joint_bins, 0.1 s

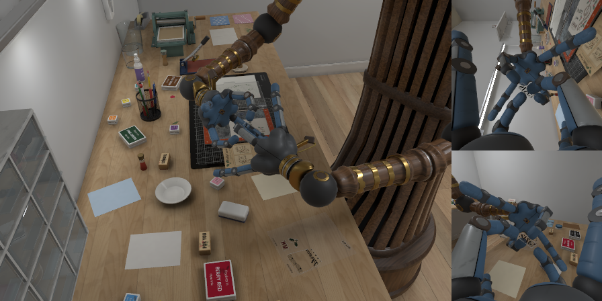R joints 69 33 -90 85 124 -72 41, 604 -66 210, 0 100 0, 71 0 -71, 50, tips 0 -34 164, 146 0 157, 0 35 164, -146 0 157. L joints 48 15 -63 87 102 -75 -41, 605 -67 212, 0 -100 0, -70 0 -71, 10, tips 0 14 162, 139 0 164, 0 -15 163, -141 0 161. Torso joints 425. Base. Camera 1074 587 809, -41 -65 -64, -83 56 -5

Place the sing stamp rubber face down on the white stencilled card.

128 128 128 128 128 128 127 63 128 130 128 128 128 128 128 126 128 128 128 128 128 128 128 128 128 128 128 9 128 128 128 128 128 128 128 128 128 128 128 128 128 128 128 128
